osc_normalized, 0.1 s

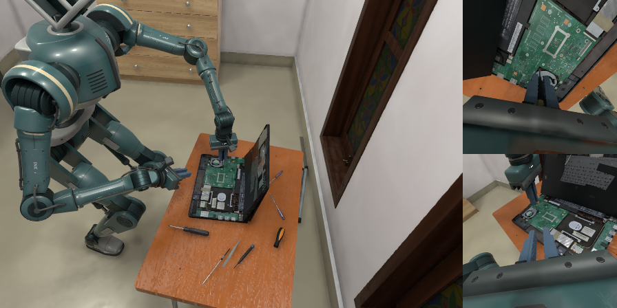R 398 -60 138, 51 72 -48, 82 -58 0, 14. L 506 116 71, 1 1 -100, -92 -38 -1, 9. Base. Camera 685 -828 1069, -11 70 -71, 98 20 5

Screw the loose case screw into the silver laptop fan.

[0.000, 0.000, -0.009, 0.000, 0.000, 0.000, 0.75, 0.000, 0.000, -0.009, 0.000, 0.000, 0.000, 0.99, 0.000, 0.000, 0.000]
